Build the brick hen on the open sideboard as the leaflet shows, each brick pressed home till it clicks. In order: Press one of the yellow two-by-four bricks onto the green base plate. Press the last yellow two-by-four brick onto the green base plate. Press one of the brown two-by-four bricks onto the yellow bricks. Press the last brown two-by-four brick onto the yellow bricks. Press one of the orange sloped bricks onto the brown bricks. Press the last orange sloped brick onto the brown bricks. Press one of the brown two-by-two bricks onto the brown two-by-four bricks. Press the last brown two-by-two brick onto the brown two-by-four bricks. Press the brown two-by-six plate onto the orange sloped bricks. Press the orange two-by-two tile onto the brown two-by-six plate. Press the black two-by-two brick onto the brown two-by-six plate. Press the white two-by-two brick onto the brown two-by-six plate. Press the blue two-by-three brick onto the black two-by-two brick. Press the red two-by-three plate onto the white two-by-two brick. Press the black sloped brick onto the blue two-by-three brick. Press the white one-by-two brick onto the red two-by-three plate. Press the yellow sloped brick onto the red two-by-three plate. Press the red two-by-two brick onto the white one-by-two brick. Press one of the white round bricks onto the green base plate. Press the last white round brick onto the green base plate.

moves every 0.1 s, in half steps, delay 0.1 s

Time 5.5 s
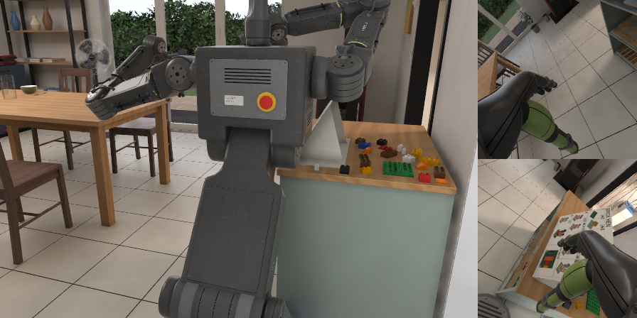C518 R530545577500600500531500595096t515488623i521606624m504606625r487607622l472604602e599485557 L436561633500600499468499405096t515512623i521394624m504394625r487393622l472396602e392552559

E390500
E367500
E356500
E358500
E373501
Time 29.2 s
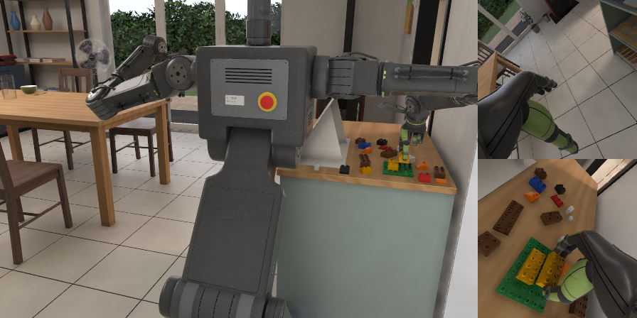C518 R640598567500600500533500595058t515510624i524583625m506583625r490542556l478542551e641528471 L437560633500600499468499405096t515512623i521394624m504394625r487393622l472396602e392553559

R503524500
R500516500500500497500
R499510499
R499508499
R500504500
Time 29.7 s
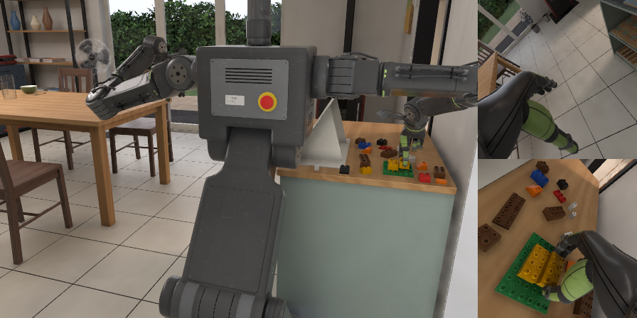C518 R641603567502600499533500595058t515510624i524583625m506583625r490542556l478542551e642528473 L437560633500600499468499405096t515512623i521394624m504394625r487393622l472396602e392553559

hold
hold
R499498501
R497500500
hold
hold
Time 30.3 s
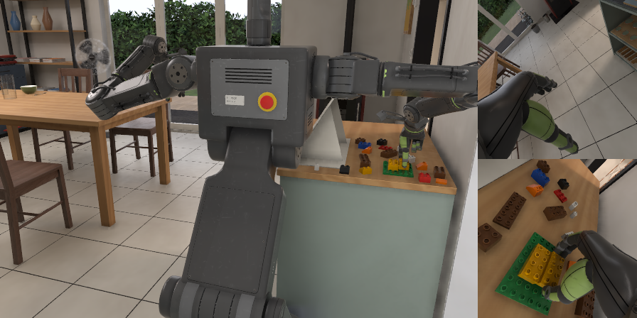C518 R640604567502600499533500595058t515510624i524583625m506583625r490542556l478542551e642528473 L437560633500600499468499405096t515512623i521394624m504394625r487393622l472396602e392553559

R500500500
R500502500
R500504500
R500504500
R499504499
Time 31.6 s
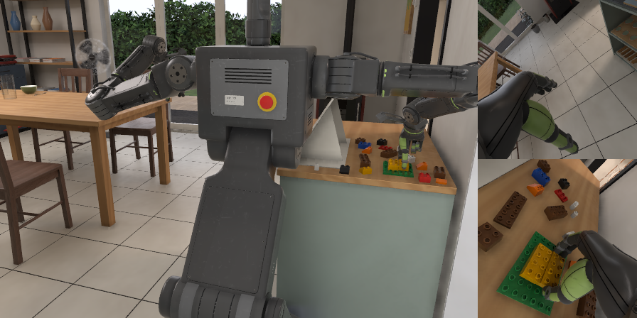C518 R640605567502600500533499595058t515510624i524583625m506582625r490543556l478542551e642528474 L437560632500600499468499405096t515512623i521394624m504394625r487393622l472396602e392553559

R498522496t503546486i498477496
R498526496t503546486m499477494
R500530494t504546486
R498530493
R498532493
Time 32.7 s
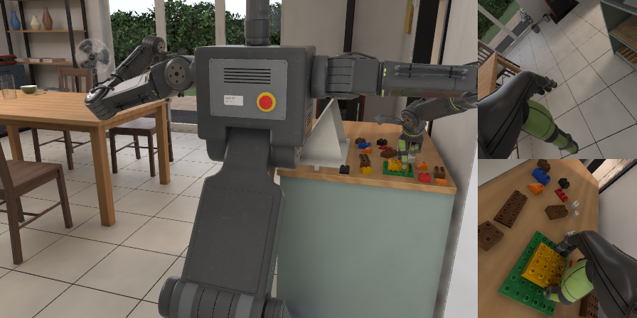C518 R640607567503600501533498594057t514510624i523582625m506582624r490543556l478542551e642529474 L436560632500600499468499405096t515512623i521394624m504394625r487393622l472396602e392552559

Rt499499500i500501500m500501500
R500500497t499497500i500503500m500503500
Rt499496499i500505500m500505500
R501494499t500488499i500513500m500513500r500499502l500499504
R500474500t501491500i500511500r500498506l500499503
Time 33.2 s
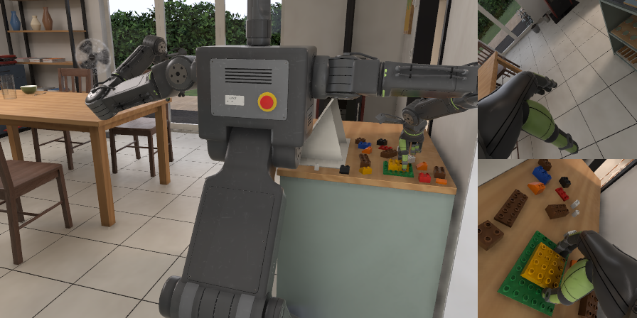C518 R640606567502600499533500594064t514506624i523585625m506585625r490543556l478542551e642529474 L437560633500600499468499405096t515512623i521394624m504394625r487393622l472396602e392553559

R499456501t501496501i500504500m500505501r500499505l501498506
R499466501l500499503
R500488500r500500502
Rt501502500r500500502l500500502
hold
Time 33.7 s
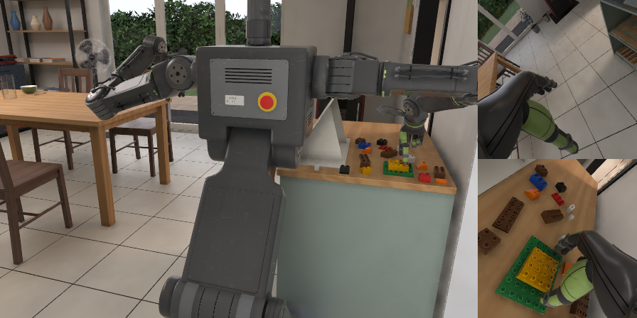C518 R640600567502600499533500594079t514500624i523593625m506594626r490541562l478540556e641528472 L437560632500600499468499405096t515512623i521394624m504394625r487393622l472396602e392553559

R500498503500498500500t500505500i501494500m501495500r500499504l501499503
R501486520500484500500t500512500i501488500m501489500
R502474540500470500500t500512500i500488500m500489500
R503468551501464501500t500501500i500499500m500500499
R505472555500462503500t501511500i499495500m500495499r500500499l500501499
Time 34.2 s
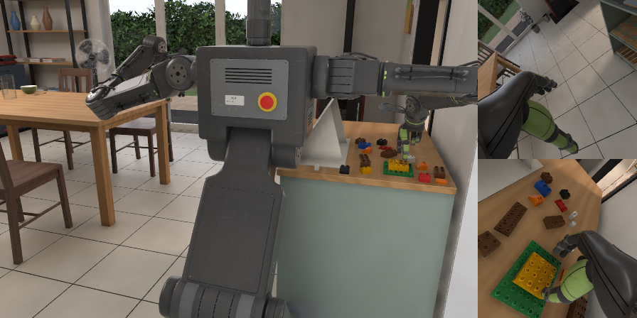C518 R640598571502600499522500598059t515510624i524583625m507584626r490540566l479539559e642528475 L437560632500600499468499405096t515512623i521394624m504394625r487393622l472396602e392553559

R505478555501462501500t500503500i500497500m500495500r500501500l500501500
R505482555501462501500m500495500
R503490556500462500500t500504500i500497500m500497500
R504496559500462500500t500499500i500499500
R505500558500462500500r500499500
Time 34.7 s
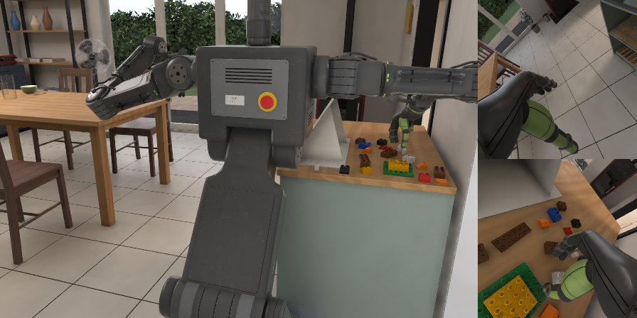C518 R642592587501600500486500599049t515515625i524579625m506580625r490541566l478539559e645530489 L437560633500600499468499405096t515512623i521394624m504394625r487393622l472396602e392553559

R505502558500462500500t500498500i500501500
R505504558501462501500e496508582
R503508556501462501500
R503514548501464499500
R502522537500468500500
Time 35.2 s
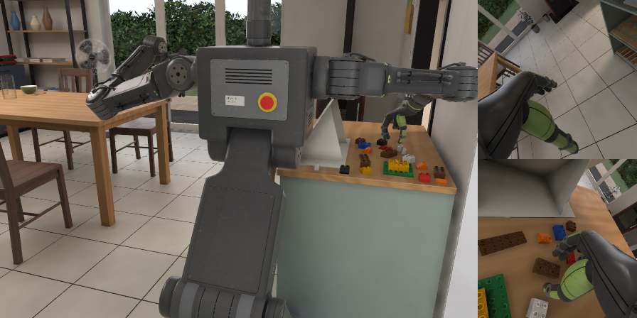C518 R643594603500600500453500588049t515515625i523579625m506579625r490540566l478540559e645533510 L437560633500600499468499405096t515512623i521394624m504394625r487393622l472396602e392553559

R503516518500480500500
hold
hold
hold
hold
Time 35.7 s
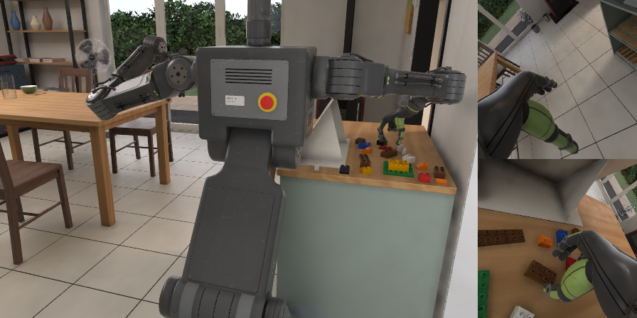C518 R643597608500600500439500580049t515515625i523579625m506579625r490540566l478540559e642536520 L437560633500600499468499405096t515512623i521394624m504394625r487393622l472396602e392553559

hold
R500522497
R500546494501502499500
R500550494
R500538497
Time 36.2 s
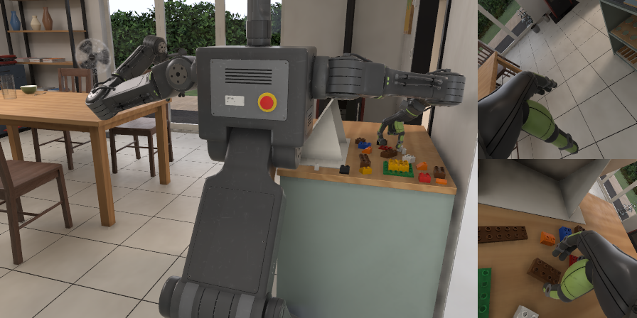C518 R643602608500600500440500580049t515515625i523579625m506579625r490540566l478540559e642538520 L437560633500600499468499405096t515512623i521394624m504394625r487393622l472396602e392553559

R499520499
R499504499
hold
hold
hold
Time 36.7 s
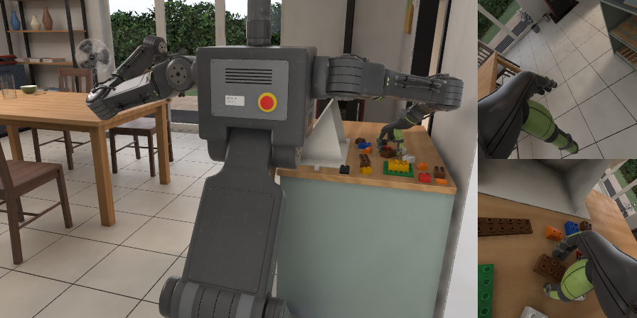C518 R643608608500600500440500580049t515515625i523579625m506579625r490540566l478540559e641541520 L437560633500600499468499405096t515512623i521394624m504394625r487393622l472396602e392553559

hold
hold
hold
R498496496
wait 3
Rt500512500i500488500m500488500
hold
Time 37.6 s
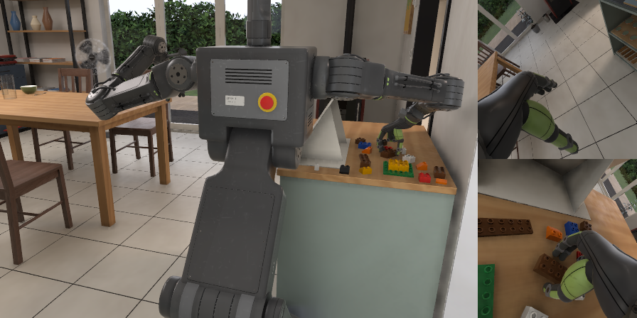C518 R643608607501600500440500580049t515515625i523578625m506579625r490540566l478540559e642540520 L437560633500600499468499405096t515512623i521394624m504394625r487393622l472396602e392553559

Rt500512500i500487500m500488500
Rt500512500i500488500m500488500
Rt500504499i500498499m500498499
Rt501514495i499495497m499496497r500500498l501500498
Rt502524491i498492496m499493495r500500497
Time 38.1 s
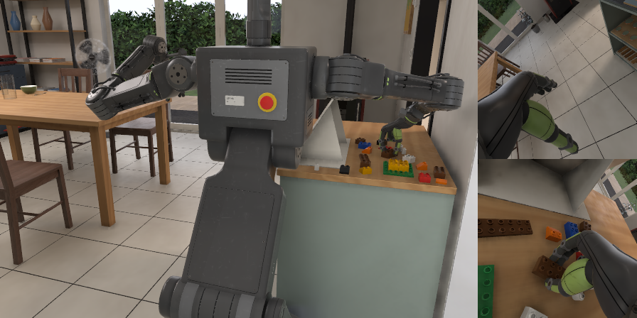C518 R643607607501600500440500580028t515523626i524566626m507567626r490540566l478540559e642540520 L437560633500600499468499405096t515512623i521394624m504394625r487393622l472396602e392553559

R500500500t503525492i498489497m499490496l501500497
Ri498487497m500488496r500500497
Rt502522493r500500497l501500498
Rl500500498
Rt502523493r500500497l500500498
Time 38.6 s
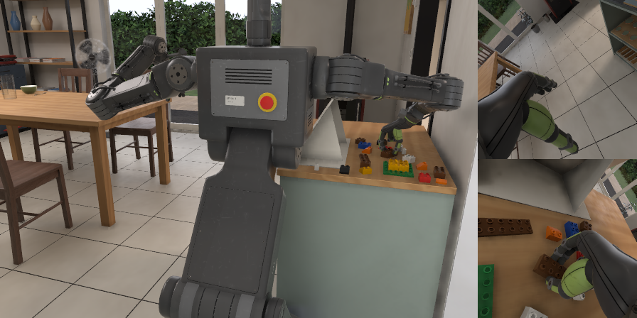C518 R643608608500600500440500580026t515526624i523567625m507567625r490540562l479540556e641540520 L437560633500600499468499405096t515512623i521394624m504394625r487393622l472396602e392553559

hold
R500486494500502500500i499487496r500501497l500501498
R499464489500506500500
R497454479500514500500
R495464466500526500500r500501498l500501498
R495478458500534500500e513474434
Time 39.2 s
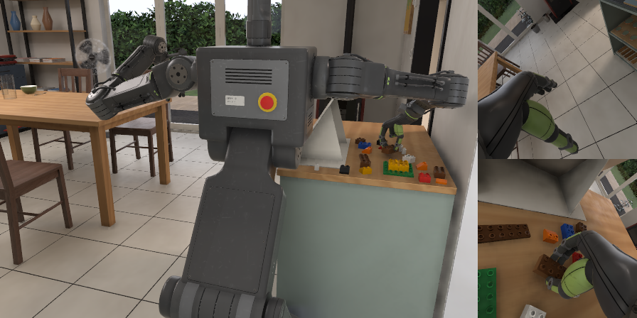C518 R643602605501600500445500583026t515526624i524567625m507567625r490540558l479541553e643537515 L437560633500600499468499405096t515512623i521394624m504394625r487393622l472396602e392553559

R494486452499534501500e510474437
R493488454500536503500r500501499
R491492452500536500500
R491488452500536500500
R491490452499536501500r499502499
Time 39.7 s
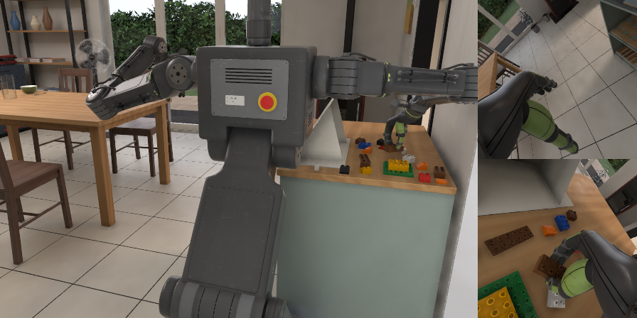C518 R641598593500600500474500597026t515526624i524567625m507567625r490542556l478541551e646532498 L437560633500600499468499405096t515512623i521394624m504394625r487393622l472396602e392553559

R491492452499536501500
R491492452500536500500
R493492454500536500500
R493492454499536501500
R494496455499536501500
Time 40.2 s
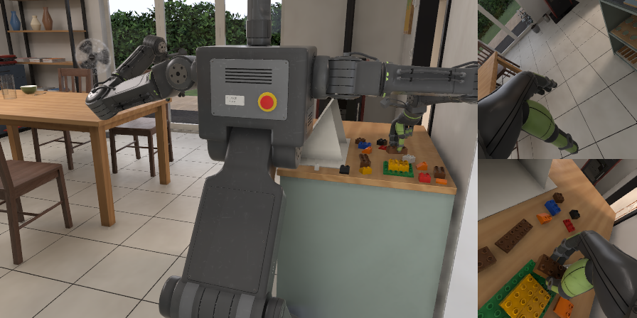C518 R639596581500600500508500600026t515526624i524567625m507567625r490543556l478542551e644529483 L437560633500600499468499405096t515512623i521394624m504394625r487393622l472396602e392553559

R495506461500536500500
R495510472500526500500
R498504487500512500500
hold
hold
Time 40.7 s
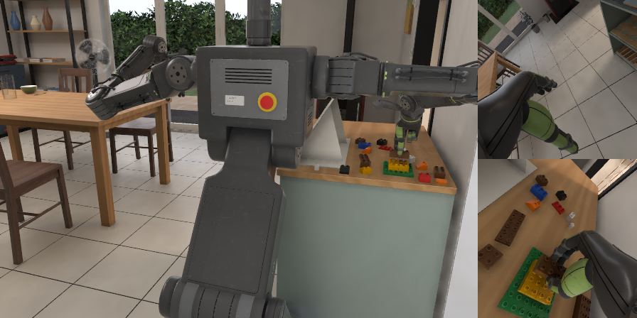C518 R638597572500600500533500594026t515526624i524567625m507567625r490543556l478542551e643528476 L437560632500600499468499405096t515512623i521394624m504394625r487393622l472396602e392553559

hold
hold
hold
R499500501
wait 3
R501504499500502500500
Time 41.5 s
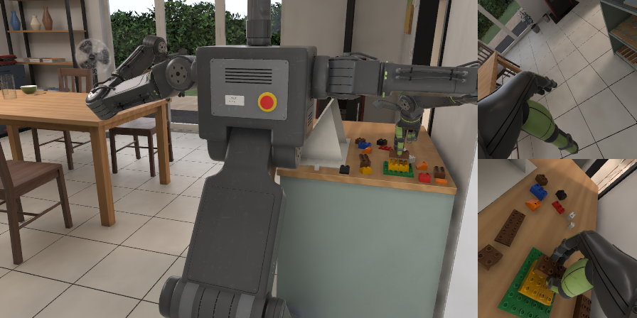C518 R638597572500600500533500594026t515526624i524567625m507567625r490543556l478542551e643528476 L437560633500600499468499405096t515512623i521394624m504394625r487393622l472396602e392553559

R503508497501504499500
R503510497
R500510497
hold
R500500500
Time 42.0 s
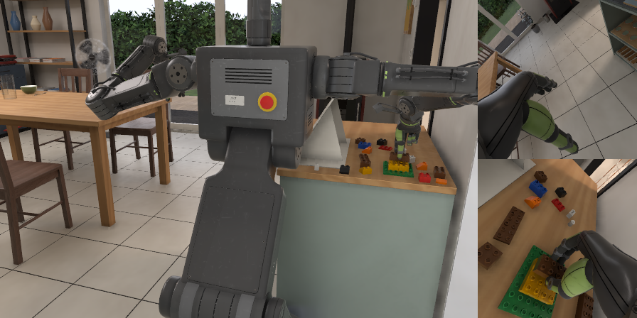C518 R638600572500600501534499594026t515526624i524567625m507567625r490543556l478542551e643529476 L437560633500600499468499405096t515512623i521394624m504394625r487393622l472396602e392553559

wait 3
R500500500
R500502500
R500504500
R500504500
R500504500
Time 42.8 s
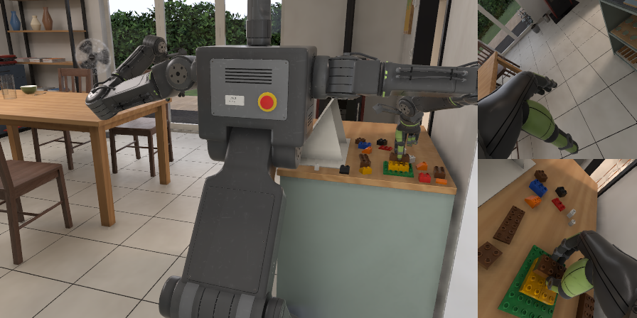C518 R638600572500600501534499594026t515526624i524567625m507567625r490543556l478542551e643529477 L437560633500600499468499405096t515512623i521394624m504394625r487393622l472396602e392553559

R500506500
R500508500
hold
hold
R500510497t505534487i498482494m499484493
R500516497t506540482i497479492m499481491
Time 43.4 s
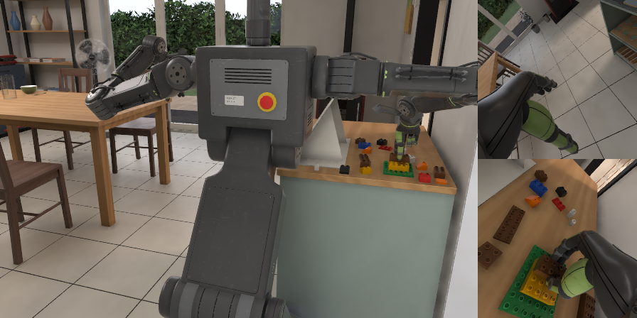C518 R638601572501600501534499594026t515526624i524566625m507567625r490543556l478542551e643529477 L436560632500600499468499405096t515512623i521394624m504394625r487393622l472396602e392553559

R498520496t506541481i497478492m498479491
R498524496m498480491
R498530496
R500530494t505541481m500480492
R497530495
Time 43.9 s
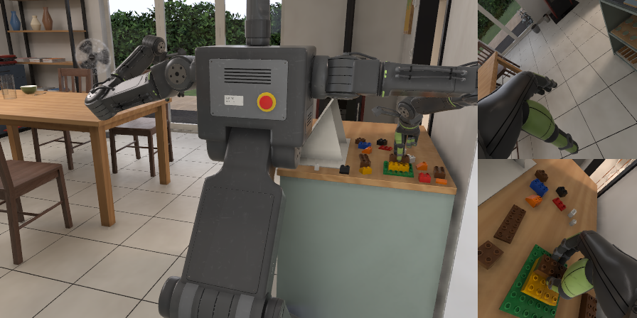C518 R638602572501600502534498594025t515526624i524566625m505566624r490543556l478542551e643529477 L436560632500600499468499405096t515512623i521394624m504394625r487393622l472396602e392553559

R497534495
hold
hold
R503502500t504532488i498483495m499485494
R503500500t501512498i499494499m500495499
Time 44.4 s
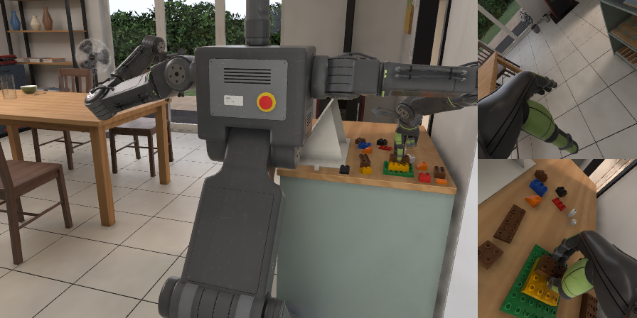C518 R638602572501600503535497594025t514526624i524566625m506566624r490543556l478542551e643529477 L436560632500600499468499405096t515512623i521394624m504394625r487393622l472396602e392553559

Rt500499500i500501500m500501500
R500500497t500498499i500504500m500503500
Rt500496499i500506500m500505500
R499496499t500484499i500518500m500518500r500498504l500500503
R500482500t501477500i500522500m500526500l500499503
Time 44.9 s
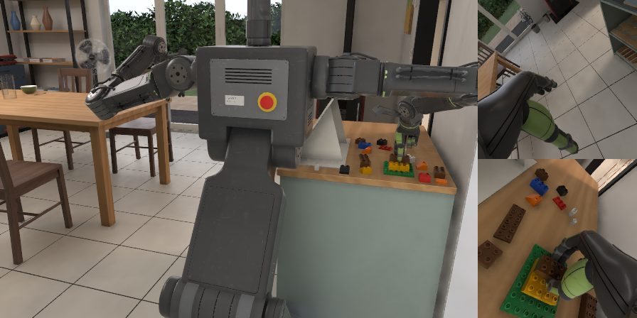C518 R638602572500600501534499594032t514523624i524569625m506569624r490543556l478542551e643529477 L437560633500600499468499405096t515512623i521394624m504394625r487393622l472396602e392553559

R504470498t501483501m500518501r500498507l501498506
R519470488498500496500r500500504
R540476474495502493500r500500502l500500503
R561486461494502489500m500499500r500500502l500500502
R576494450492504485500r500500502
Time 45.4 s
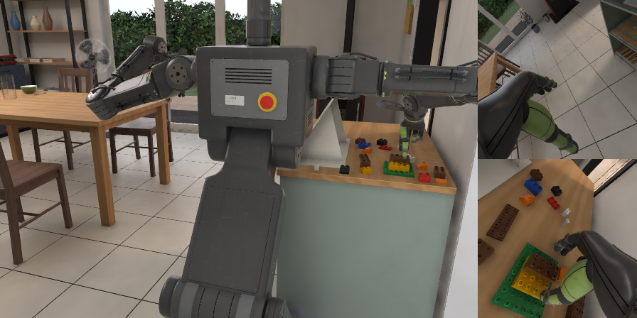C518 R642596569503600499535500594074t515502624i524591625m506591626r490541562l478540557e642528473 L437560633500600499468499405096t515512623i521394624m504394625r487393622l472396602e392553559

R581500448492504485500l501499502
R575502452491502486500r500500502
R559508461492502488500
R542514471495502490500r500499501
R520510486497502495500r500499501
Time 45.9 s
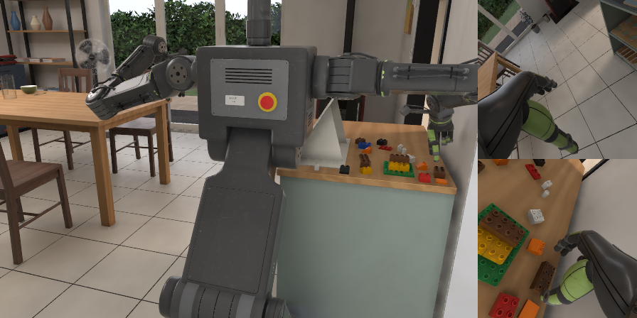C518 R663596557516598491538502593074t515502625i524591625m506591625r490541565l479539559e639525465 L437560632500600499468499405096t515512623i521394624m504394625r487393622l472396602e392553559

hold
R500500500
hold
R500502500
R499522501503500497500
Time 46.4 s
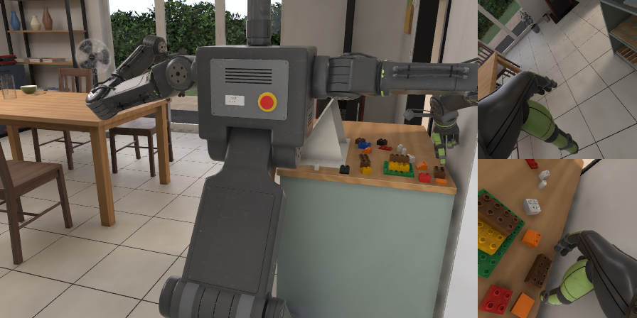C518 R666598555518598490538502592074t515502625i524591625m506591625r490540566l479539559e639525465 L437560632500600499468499405096t515512623i521394624m504394625r487393622l472396602e392553559

R496544502504500496500
R497548500
R499538501
R500522500
hold
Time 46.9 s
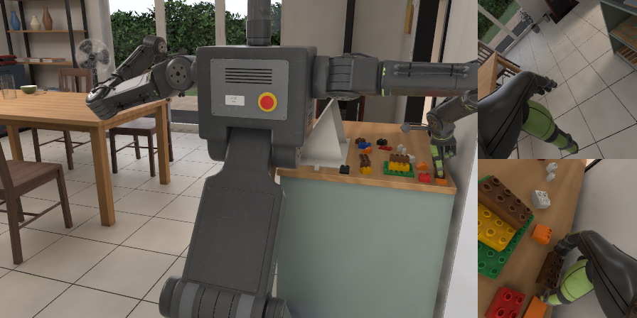C518 R665608555520598492538500592074t515502625i524591625m506591625r490540566l479539559e640526468 L437560633500600499468499405096t515512623i521394624m504394625r487393622l472396602e392553559

hold
hold
R499498499t500511500i499487500m500488500
R499496499
Rt500511500i500488500m500488500
Rt500503500i500499500m500499499
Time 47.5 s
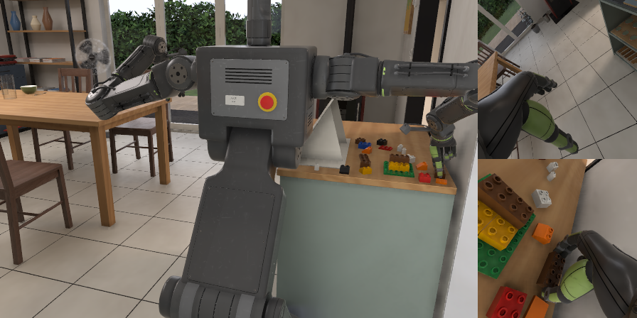C518 R665608555520598492538500592060t515507625i524582625m506583626r490540566l479539559e640526468 L437560632500600499468499405096t515512623i521394624m504394625r487393622l472396602e392553559

Rt501513500i500496500m500496499r500501498l500500498
Rt501523497i499492499m500492497r500500497l501500497
Rt501526497i499489499m500489498
Rt501526496i499487498m500487497r500500497l501501497
Ri499486498m500486497r500500497
Rl500500498
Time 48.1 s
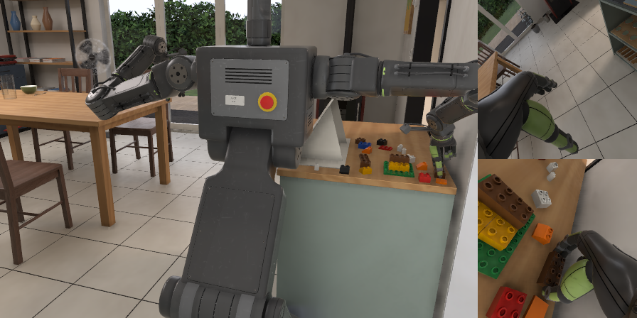C518 R665608555520598492538500592058t515510625i524583625m506583625r490540563l479539556e640526468 L437560632500600499468499405096t515512623i521394624m504394625r487393622l472396602e392553559

R499496499500498500500r500500497l500500498
R494476498500494500500
R488458495501490501500t502526496i499487499m499487498r500501497l500501498
R482460490501480501500e487496470
R477472487500468500500
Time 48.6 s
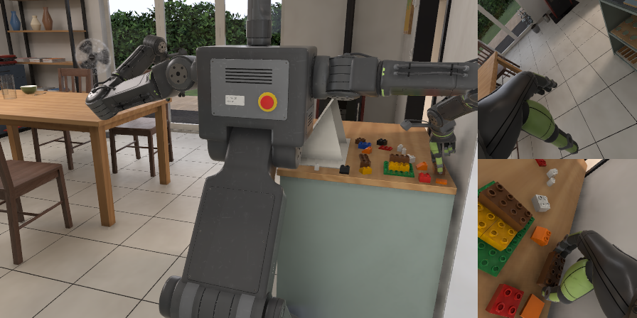C518 R664604554520598493535500594058t515509624i524582625m507582625r490540559l479540553e639525465 L437560633500600499468499405096t515512623i521394624m504394625r487393622l472396602e392553559

R472482486500462500500r500501498l500501498
R471488485500462500500
R471490485500462500500
R469490486500462500500r499501499l500501500
R469490486500462500500
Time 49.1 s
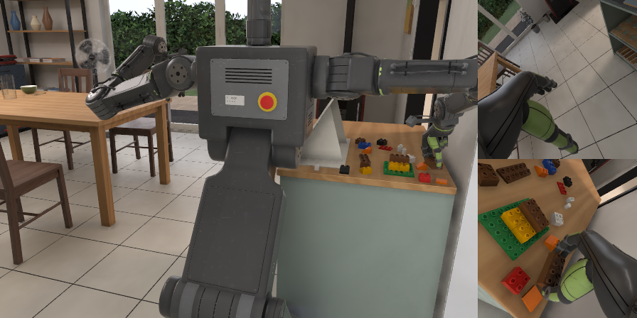C518 R656599551521598500502500600058t515509624i524582625m506583625r490542556l478541551e635522458 L437560632500600499468499405096t515512623i521394624m504394625r487393622l472396602e392553559

R468492491500462500500
R468492493500462500500
R469490499500460500500
R469490505499460501500
R469490510499462501500
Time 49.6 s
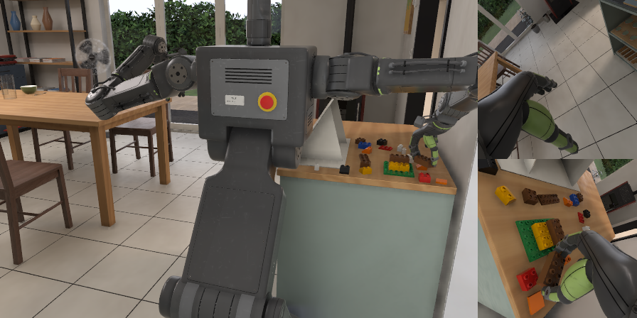C518 R648596548520598507467500594058t515509624i524582625m506582625r489542556l478542551e633521455 L437560632500600499468499405096t515512623i521394624m504394625r487393622l472396602e392553559

R471490517501462501500
R477490523501462501500
R480492525500462500500
R482492527500462500500
R483492528500462500500
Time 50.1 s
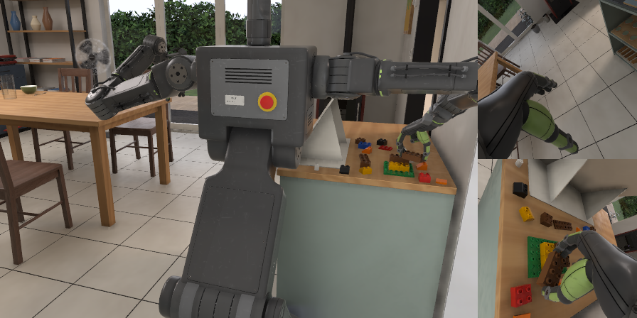C518 R641594553516598514435499576058t515509624i524582625m506582625r489542556l478542551e636524460 L437560632500600499468499405096t515512623i521394624m504394625r487393622l472396602e392553559

R485492529500464500500
R485492529500464500500
R486494528500462500500
R489502525500462500500
R490508520500466500500
